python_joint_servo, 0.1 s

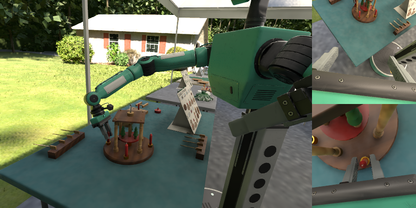R joints 77 14 -112 48 119 -78 -130, 656 -125 75, -40 16 -91, 38 93 -1, 27. L joints 119 112 -102 113 132 -89 -65, 360 491 430, 21 -72 -66, -96 -28 -1, 110. Torso joints 703. Base. Camera 564 685 515, -17 -94 -30, -98 15 8
right.servo_j([1.352, 0.249, -1.959, 0.842, 2.076, -1.368, -2.275])
right.gripper.move(0.027)
left.servo_j([2.071, 1.947, -1.776, 1.969, 2.298, -1.550, -1.142])
left.gripper.move(0.110)
torso.move(0.703)
base.move(0.000, 0.000, 0.000)

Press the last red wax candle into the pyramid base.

right.servo_j([1.384, 0.250, -1.989, 0.850, 2.112, -1.373, -2.278])
left.servo_j([2.073, 1.944, -1.767, 1.967, 2.302, -1.556, -1.135])
torso.move(0.699)
